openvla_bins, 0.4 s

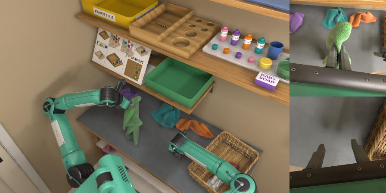R 200 339 1418, 11 51 85, 95 19 -24, 60. L -75 39 1344, 50 21 84, 68 50 -53, 6. Base. Camera 1362, -4 -70 -71

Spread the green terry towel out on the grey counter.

128 128 128 128 128 128 139 135 131 125 128 128 128 13 128 128 128
